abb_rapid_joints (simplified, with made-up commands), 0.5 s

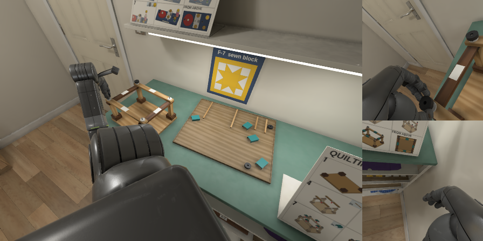R joints 119 101 -112 137 -105 82 -133, 277 -376 204, -25 4 -97, 95 -16 -26, 96, tips 15 -12 123, 21 106 124, 4 106 125, -13 107 122, -28 104 102. L joints -20 36 97 98 20 -91 5, -18 782 179, 5 10 -99, -7 -99 -10, 20, tips 15 -28 124, 24 -63 126, 6 -64 125, -10 -42 56, -22 -42 51. Torso joints 365. Base. Head 62 46. Camera 27 72 619, 33 61 -72, 88 -47 0
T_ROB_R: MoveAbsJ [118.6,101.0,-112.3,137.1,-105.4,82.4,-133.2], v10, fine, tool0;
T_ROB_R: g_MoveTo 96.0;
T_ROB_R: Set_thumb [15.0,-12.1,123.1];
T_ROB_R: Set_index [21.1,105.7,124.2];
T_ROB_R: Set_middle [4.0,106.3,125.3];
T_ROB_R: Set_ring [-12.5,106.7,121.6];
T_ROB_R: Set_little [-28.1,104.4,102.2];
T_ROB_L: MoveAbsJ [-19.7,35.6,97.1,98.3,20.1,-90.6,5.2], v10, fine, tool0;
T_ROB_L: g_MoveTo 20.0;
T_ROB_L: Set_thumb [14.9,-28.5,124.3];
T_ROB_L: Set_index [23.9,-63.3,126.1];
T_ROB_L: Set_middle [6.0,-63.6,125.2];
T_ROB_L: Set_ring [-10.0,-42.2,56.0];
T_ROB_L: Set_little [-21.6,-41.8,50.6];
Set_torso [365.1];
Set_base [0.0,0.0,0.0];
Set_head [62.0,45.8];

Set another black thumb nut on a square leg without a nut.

T_ROB_L: MoveAbsJ [-19.5,35.1,96.8,98.3,20.0,-90.2,5.1], v10, fine, tool0;
T_ROB_L: g_MoveTo 5.0;
T_ROB_L: Set_thumb [17.1,-43.3,120.3];
T_ROB_L: Set_index [22.4,-54.3,123.6];
T_ROB_L: Set_middle [6.0,-57.8,123.2];
T_ROB_L: Set_ring [-10.2,-42.4,55.8];
T_ROB_L: Set_little [-21.2,-41.8,50.6];
Set_base [0.0,0.1,0.0];
